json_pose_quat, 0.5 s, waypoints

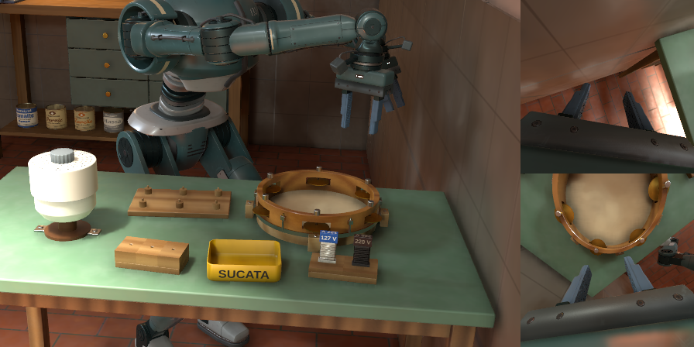R 581 -55 192, -1 -3 -100, -98 -19 1, 55. L 418 298 142, 47 8 -88, 19 -98 1, 55. Base. Camera 1456 -1189 612, -67 65 -35, 69 73 3
{"right": {"position": [0.581, -0.055, 0.192], "rotation": [0.014, 0.773, -0.634, 0.007], "gripper": 0.055}, "left": {"position": [0.418, 0.298, 0.142], "rotation": [0.018, -0.965, -0.094, -0.243], "gripper": 0.055}, "base": [0.000, 0.000, 0.000]}

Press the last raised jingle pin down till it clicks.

{"done": true}
